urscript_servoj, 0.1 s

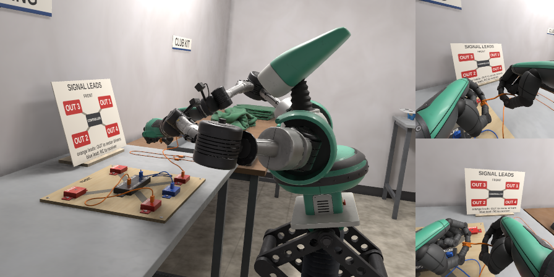R joints 135 40 -103 128 -122 74 -49, 518 -12 152, 34 46 -82, 89 -43 12, 0, tips 17 39 106, 19 50 108, 6 43 69, -10 41 61, -21 40 55. L joints 118 62 -100 125 59 -27 83, 527 24 138, 11 -69 -72, -93 18 -31, 0, tips 18 -37 106, 19 -55 109, 7 -45 63, -10 -42 56, -22 -42 51. Torso joints 159. Base. Camera 46 1324 419, 24 -95 -19, -96 -26 8
servoj([2.3477, 0.7027, -1.8011, 2.2269, -2.1287, 1.2858, -0.8511]) # right
rq_move(255) # right
set_thumb([0.017, 0.039, 0.106]) # right
set_index([0.019, 0.050, 0.108]) # right
set_middle([0.006, 0.043, 0.069]) # right
set_ring([-0.010, 0.041, 0.061]) # right
set_little([-0.021, 0.040, 0.055]) # right
servoj([2.0517, 1.0819, -1.7395, 2.1865, 1.0381, -0.4702, 1.4531]) # left
rq_move(255) # left
set_thumb([0.018, -0.037, 0.106]) # left
set_index([0.019, -0.055, 0.109]) # left
set_middle([0.007, -0.045, 0.063]) # left
set_ring([-0.010, -0.042, 0.056]) # left
set_little([-0.022, -0.042, 0.051]) # left
set_torso([0.159])
set_base([0.000, 0.000, 0.0000])

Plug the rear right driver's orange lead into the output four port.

servoj([2.4018, 0.6302, -1.7593, 2.1428, -1.9777, 1.3687, -0.9541]) # right
rq_move(253) # right
set_thumb([0.018, 0.041, 0.105]) # right
set_index([0.020, 0.047, 0.106]) # right
set_middle([0.006, 0.044, 0.069]) # right
set_ring([-0.010, 0.041, 0.062]) # right
set_little([-0.021, 0.040, 0.056]) # right
servoj([2.0519, 1.0826, -1.7399, 2.1863, 1.0394, -0.4696, 1.4516]) # left
set_thumb([0.021, -0.057, 0.092]) # left
set_index([0.023, -0.033, 0.091]) # left
set_ring([-0.010, -0.042, 0.057]) # left
set_little([-0.021, -0.042, 0.051]) # left
set_base([0.000, 0.000, 0.0001])
